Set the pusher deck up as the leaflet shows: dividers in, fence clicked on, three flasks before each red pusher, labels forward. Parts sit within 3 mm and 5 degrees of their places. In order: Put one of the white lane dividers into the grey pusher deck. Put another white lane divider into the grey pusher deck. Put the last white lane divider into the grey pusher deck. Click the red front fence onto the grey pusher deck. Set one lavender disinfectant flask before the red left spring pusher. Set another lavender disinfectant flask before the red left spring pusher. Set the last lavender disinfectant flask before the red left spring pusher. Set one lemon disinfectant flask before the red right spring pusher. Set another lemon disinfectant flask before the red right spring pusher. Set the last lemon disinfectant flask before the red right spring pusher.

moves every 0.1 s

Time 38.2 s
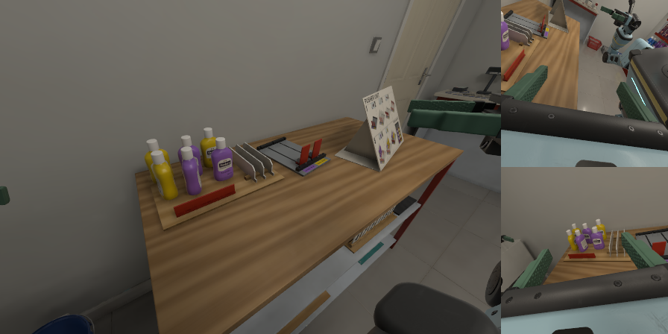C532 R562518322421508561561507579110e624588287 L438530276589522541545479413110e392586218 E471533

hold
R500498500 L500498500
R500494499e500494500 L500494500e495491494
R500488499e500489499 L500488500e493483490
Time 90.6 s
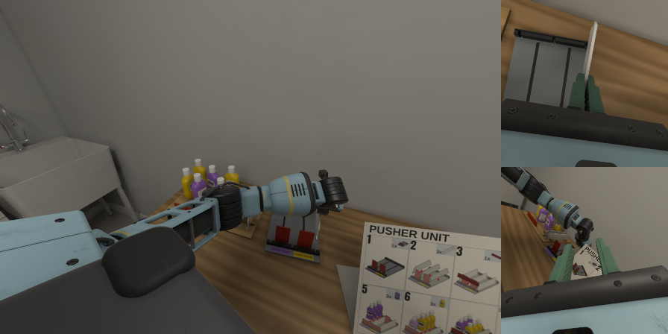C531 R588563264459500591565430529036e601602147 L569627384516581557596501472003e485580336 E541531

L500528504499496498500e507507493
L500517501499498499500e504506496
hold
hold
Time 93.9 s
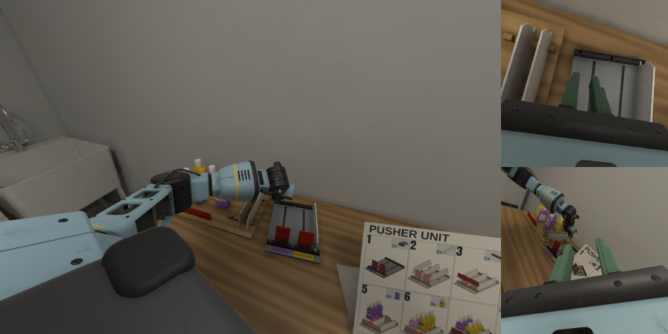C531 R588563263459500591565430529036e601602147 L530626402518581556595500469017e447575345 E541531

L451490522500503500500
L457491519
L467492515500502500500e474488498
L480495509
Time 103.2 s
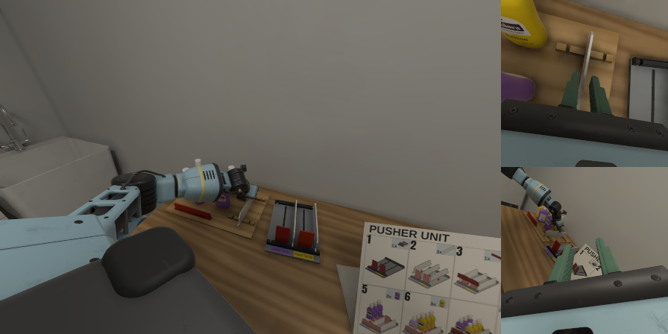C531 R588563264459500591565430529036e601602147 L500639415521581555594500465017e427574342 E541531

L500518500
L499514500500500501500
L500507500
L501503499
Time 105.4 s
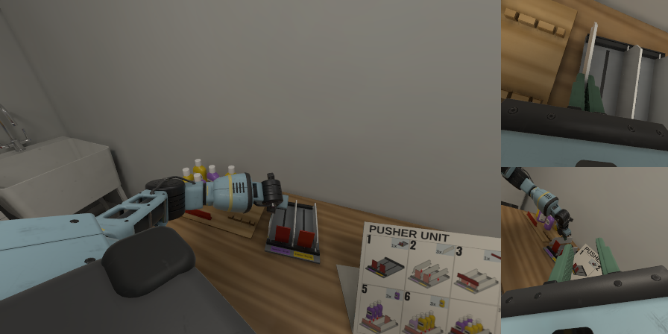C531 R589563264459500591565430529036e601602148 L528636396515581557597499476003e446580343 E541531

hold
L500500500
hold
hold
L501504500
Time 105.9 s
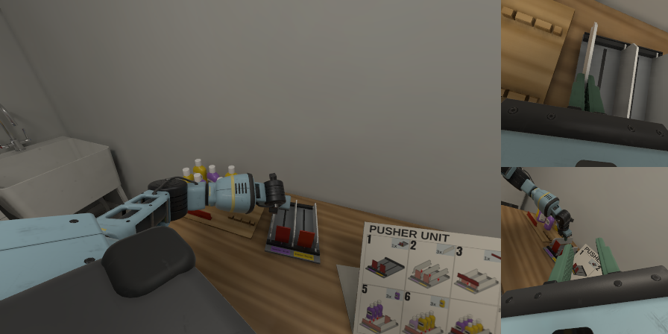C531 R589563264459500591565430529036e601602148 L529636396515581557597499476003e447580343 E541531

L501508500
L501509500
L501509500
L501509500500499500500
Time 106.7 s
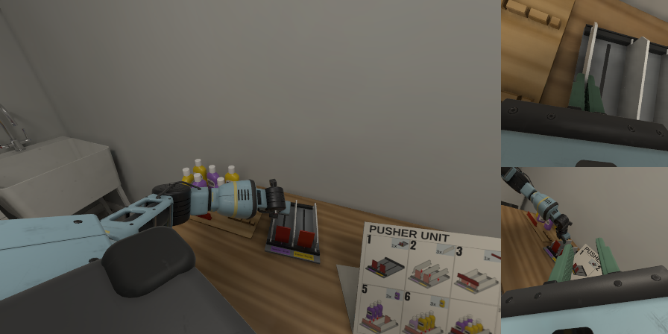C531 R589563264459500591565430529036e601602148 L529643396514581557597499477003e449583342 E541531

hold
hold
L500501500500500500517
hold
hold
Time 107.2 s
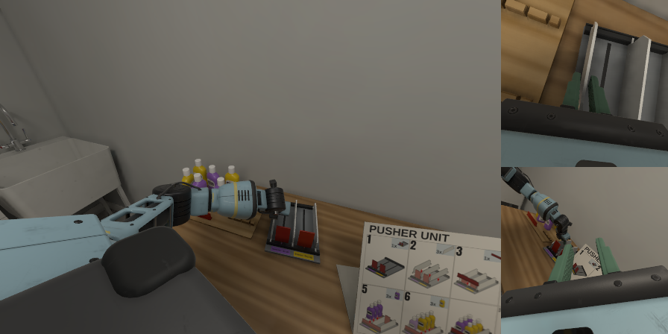C531 R589563264459500591565430529036e601602148 L529643396514581557597499477020e449583342 E541531

hold
L499492500500499500500
L496478500500498500500e495488505
L488474501500493500500
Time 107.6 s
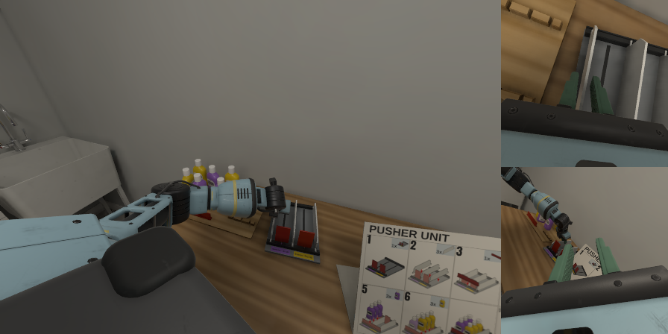C531 R589563264459500591565430529036e601602147 L529639396514581557598499478020e448581343 E541531

L476484501498487500500
L470495500497483500497
L467499501498481500500
L467500500498481500500
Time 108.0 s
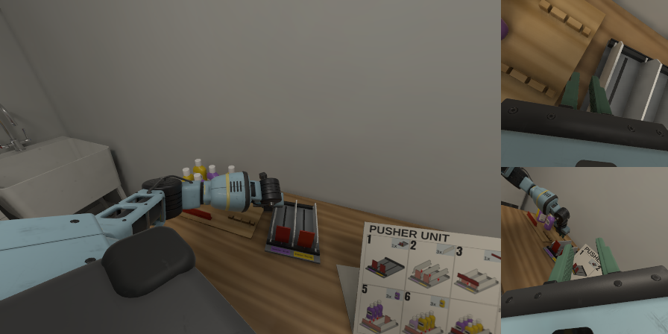C531 R589563264459500591565430529036e601602148 L517635396501583556600498500017e443579343 E541531

L466501501498481500500
L468501500497482500500
L468501500497482500500
L468501500498481500500
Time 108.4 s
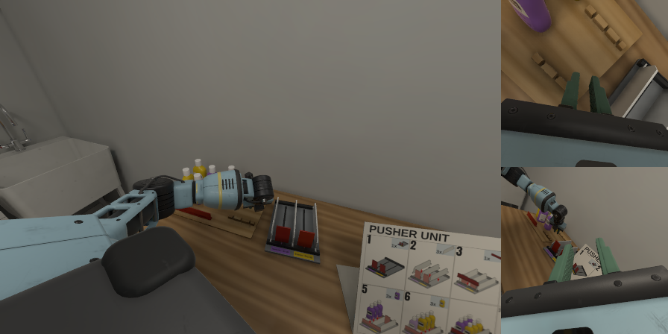C531 R589563264459500591565430529036e601602148 L503635396487585552596499527017e438579343 E541531

L467501499498481500500
L467501499498481499500
L468501499498482499500
L467501499498481499500
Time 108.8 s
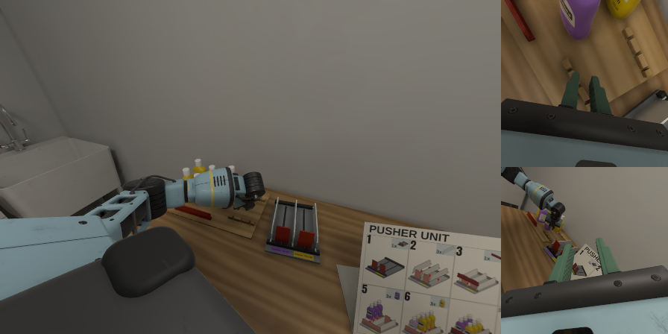C531 R589563264459500591565430529036e601602148 L489636396474586543585499553017e432578342 E541531

L468501499498481499500
L468501499498481499500
L469501499498482499500
L469501499498482498500
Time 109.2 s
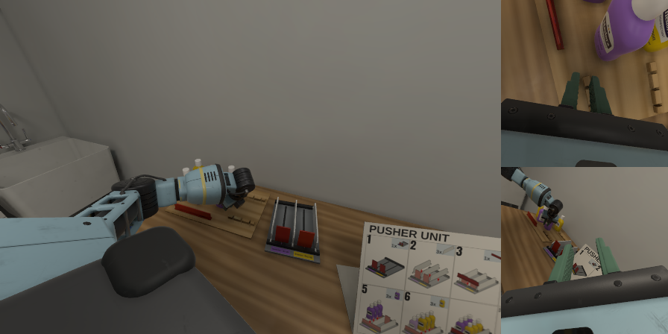C531 R589563264459500591565430529036e601602148 L477636395466588534569499572017e427577341 E541531

L469501498498482498500
L469501499499482499500
L471500499499482499500
L476501499499485499500e490493499
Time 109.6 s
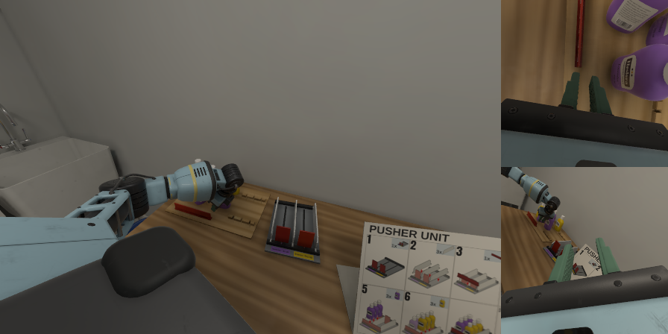C531 R589563264459500591565430529036e601602148 L462637394460589521545499589017e421576339 E541531

L482500499499489499500e493494499
L490500499499494499500
hold
L499501500
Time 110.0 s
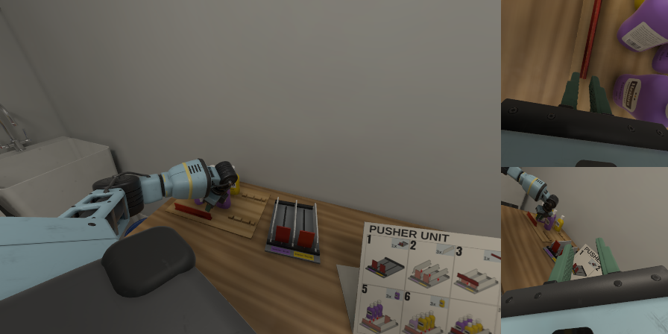C531 R589563264459500591565430529036e601602148 L457637394460590515535500594017e419574339 E541531

hold
hold
L501511501500500501500
L501522502
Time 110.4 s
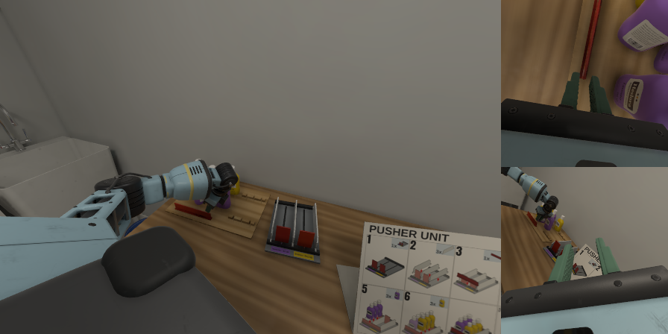C531 R589563264459500591565430529036e601602148 L457638394459590515535500594017e420575339 E541531

L501525501
L500520501
L500517500
L500513500
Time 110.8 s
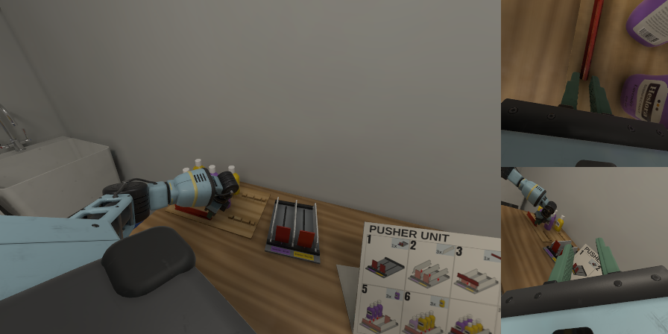C531 R589563264459500591565430529036e601602148 L458648395459590515535500594017e423579339 E541531

L500507500
hold
hold
L500500500500499500483
hold
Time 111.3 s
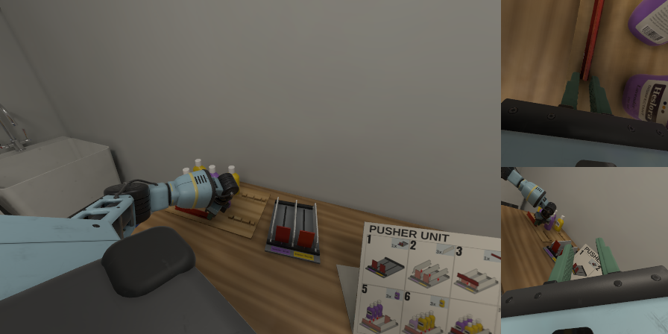C531 R589563264459500591565430529036e601602148 L457649395459590515534500594012e423580338 E541531

hold
hold
hold
hold
L501486500500502500500
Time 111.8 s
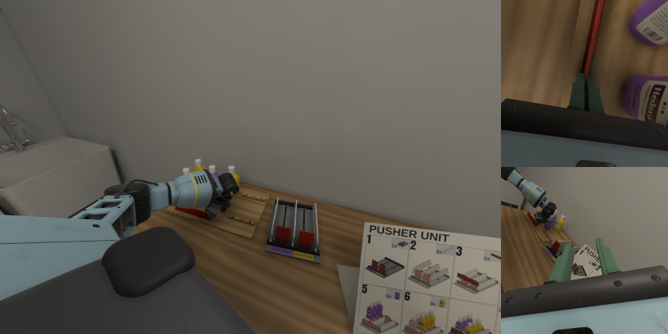C531 R589563264459500591565430529036e601602148 L458649395459590515534500594003e423580338 E541531

L502470499500503500500
L505455498500507500500
L508450497500510501500
L509447497500512501500
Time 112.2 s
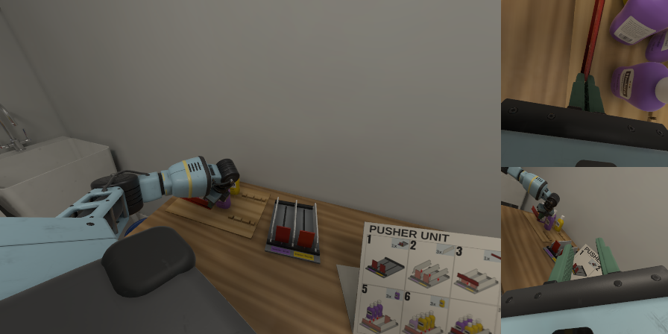C531 R589563264459500591565430529036e601602148 L460630394461590520545500589003e419573339 E541531

L509446497500512500500
L508446497500512500500
L509446497499513500500
L510448497499514500500
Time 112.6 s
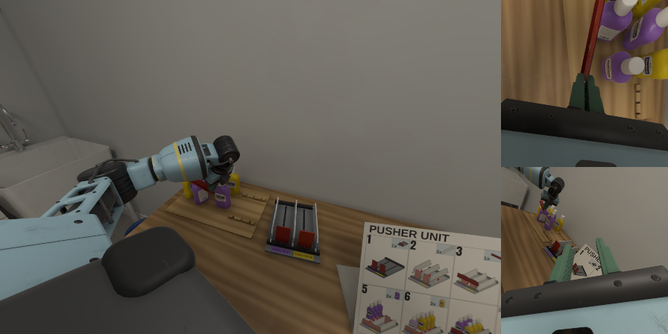C531 R589563264459500591565430529036e601602148 L463609392465590526560500580003e416566340 E541531

L511451497500514500500
L511462495500516501500
L512473495500518501500
L513481495500519500500
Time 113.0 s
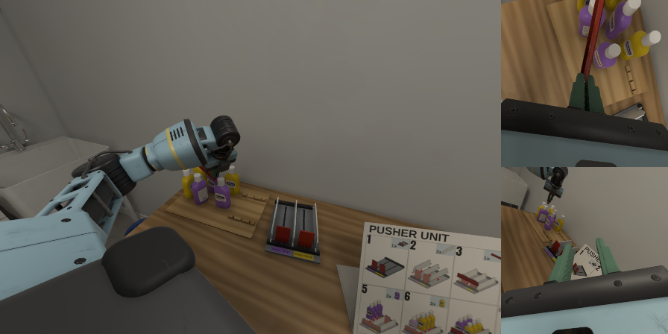C531 R589563264459500591565430529036e601602148 L469591390473590535579500561003e415561340 E541531

L514484495500519500500
L514487495500518500500
L514489495500518500500e496493499
L513491495500519500500
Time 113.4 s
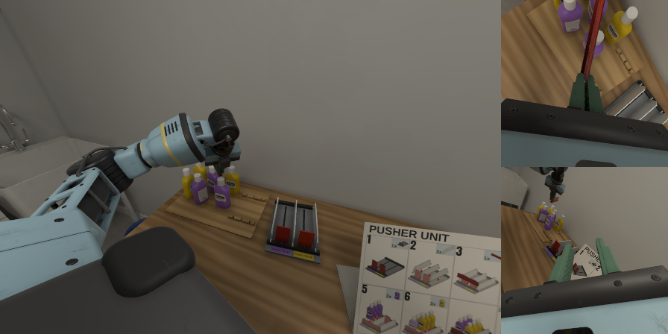C531 R589563264459500591565430529036e601602148 L475586388483590541593500537003e414559340 E541531

L514494494500519500500
L514498494500519500500
L513501494500519500500
L513505493500518500500
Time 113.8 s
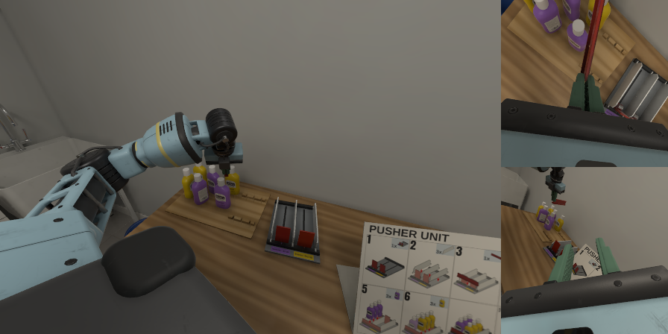C531 R589563264459500591565430529036e601602148 L480585386495590544600501509003e412558339 E541531

L514508493500518500500
L514510493500519500500
L513511494500519500500
L513511493500519499500
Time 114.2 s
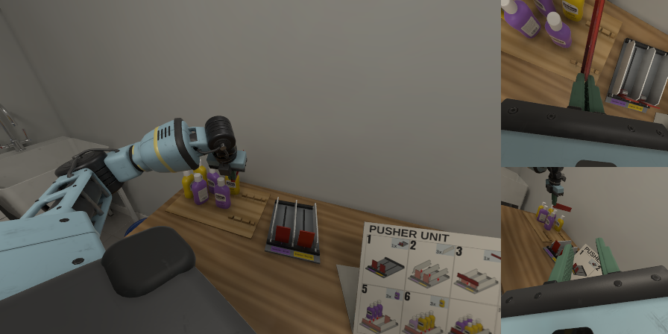C531 R589563264459500591565430529036e601602148 L486590383508590544598501481003e410558338 E541531

L513511493500518499500
L513511493500519500500
L514511492500519500500
L514511492500519500500
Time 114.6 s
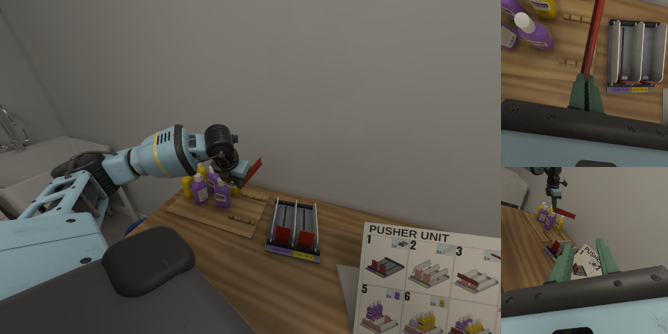C531 R589563264459500591565430529036e601602148 L492595380520590540589501454003e408559337 E541531

L513511493500518500500
L513511493500518500500
L513511492500519500500
L513511492500519499500
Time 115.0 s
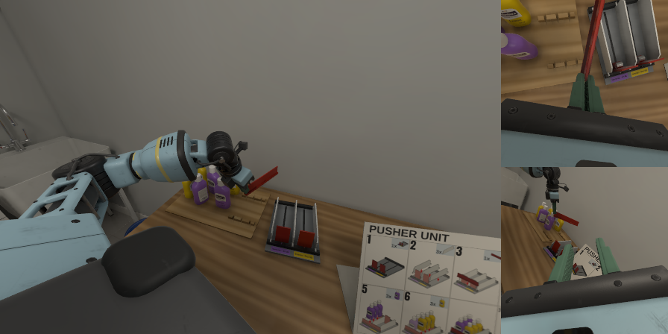C531 R589563264459500591565430529036e601602148 L498599376529590533573501431003e408560337 E541531

L513511492500519499500
L513510492500518500500
L513511492500518500500
L513511492500519500500
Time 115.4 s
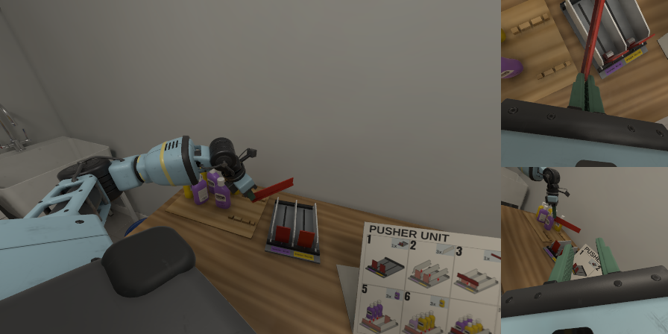C531 R589563264459500591565430529036e601602148 L503604373537590523551501414003e409562337 E541531

L512511491500519500500
L512511491500518500500e505502503
L512512491500519500500
L512512492500519499500
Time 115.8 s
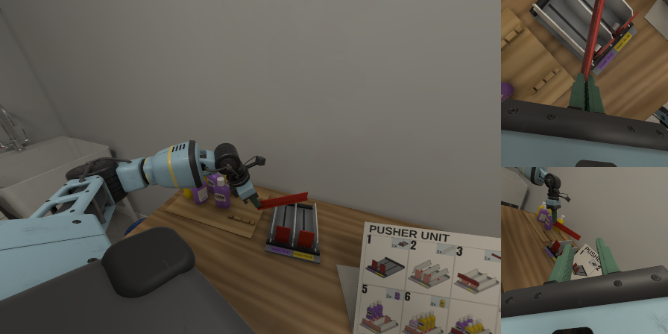C531 R588563263459500591565430529036e601602147 L509609369542590512525501403003e412563338 E541531

L512514492500518499500
L511517492500518500500
L511519491500519500500
L511525491500519500500
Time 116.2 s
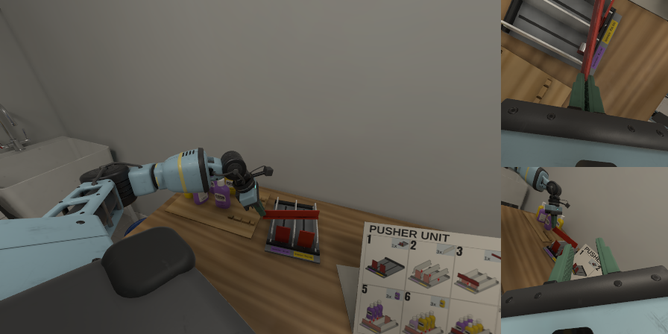C531 R588563263459500591565430529036e601602147 L514616365544590499497501400003e416567339 E541531

L511532492500518500500
L508541494500514500500
L505546496500509500500
L502542497500505500500
